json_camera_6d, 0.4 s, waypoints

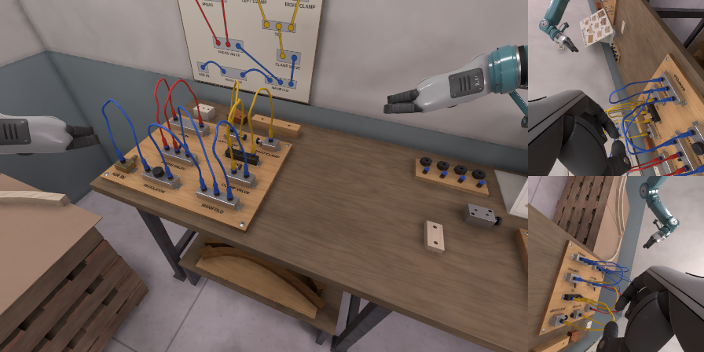R 254 -133 480, -24 -8 97, -95 24 -22, 10, tips 17 29 107, 18 65 108, 6 44 74. L -329 -62 450, -7 -9 99, -99 9 -6, 0, tips 18 -36 106, 18 -58 108, 6 -43 75. Base. Head -7 46. Camera 586, 0 -70 -72
{"right": {"position": [0.254, -0.133, 0.480], "rotation": [0.211, 0.969, 0.131, -0.947, 0.235, -0.219], "gripper": 0.010, "thumb": [0.017, 0.029, 0.107], "index": [0.018, 0.065, 0.108], "middle": [0.006, 0.044, 0.074]}, "left": {"position": [-0.329, -0.062, 0.450], "rotation": [0.087, 0.991, 0.100, -0.994, 0.093, -0.060], "gripper": 0.000, "thumb": [0.018, -0.036, 0.106], "index": [0.018, -0.058, 0.108], "middle": [0.006, -0.043, 0.075]}, "base": [0.000, 0.000, 0.000], "head": [-0.128, 0.800]}

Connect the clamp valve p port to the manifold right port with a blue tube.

{"right": {"position": [0.254, -0.132, 0.480], "rotation": [0.211, 0.969, 0.130, -0.947, 0.235, -0.218], "gripper": 0.010, "thumb": [0.018, 0.029, 0.107], "index": [0.017, 0.065, 0.107], "middle": [0.006, 0.044, 0.075]}, "left": {"position": [-0.374, -0.075, 0.422], "rotation": [-0.042, 0.993, 0.106, -0.998, -0.047, 0.047], "gripper": 0.000, "thumb": [0.017, -0.037, 0.106], "index": [0.018, -0.058, 0.108], "middle": [0.006, -0.043, 0.075]}, "base": [0.000, 0.000, 0.000], "head": [-0.128, 0.800]}
